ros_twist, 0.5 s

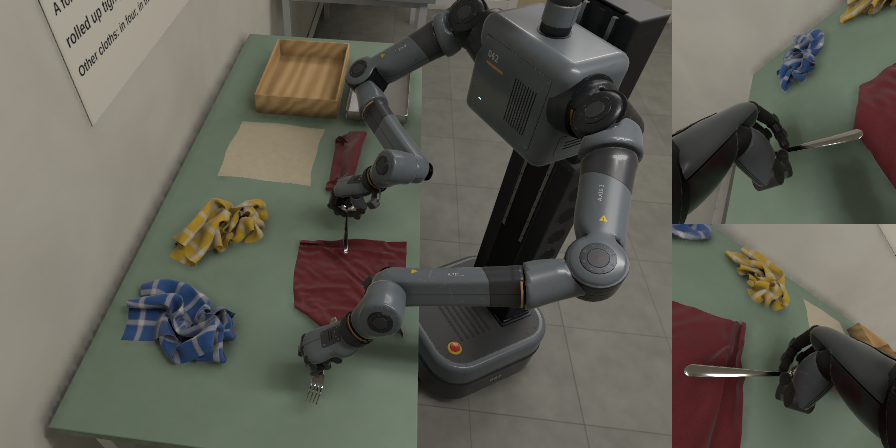R 475 -69 53, 0 0 -100, 59 -81 0, 0, tips 17 38 107, 24 52 108, 6 44 67, -13 42 59. L 685 274 46, 1 0 -100, -96 28 -1, 0, tips 17 -36 107, 24 -52 109, 6 -44 66, -13 -42 59. Base. Camera 857 720 963, -28 -62 -73, -92 40 1

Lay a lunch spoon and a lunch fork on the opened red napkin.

right_twist: {linear: {x: 0.063, y: 0.080, z: -0.003}, angular: {x: 0.00, y: 0.01, z: -0.05}}
right_gripper: {position: 0.000}
right_thumb: {thumb_x: 0.000, thumb_y: 0.000, thumb_z: 0.000}
right_index: {index_x: 0.000, index_y: 0.000, index_z: 0.000}
right_middle: {middle_x: 0.000, middle_y: 0.000, middle_z: 0.000}
right_ring: {ring_x: 0.000, ring_y: 0.000, ring_z: 0.000}
left_twist: {linear: {x: 0.001, y: -0.003, z: 0.004}, angular: {x: 0.00, y: 0.00, z: 0.04}}
left_gripper: {position: 0.000}
left_thumb: {thumb_x: 0.000, thumb_y: 0.000, thumb_z: 0.000}
left_index: {index_x: 0.000, index_y: 0.000, index_z: 0.000}
left_middle: {middle_x: 0.000, middle_y: 0.000, middle_z: 0.000}
left_ring: {ring_x: 0.000, ring_y: 0.000, ring_z: 0.000}
cmd_vel: {linear: {x: 0.000, y: 0.000}, angular: {z: 0.000}}
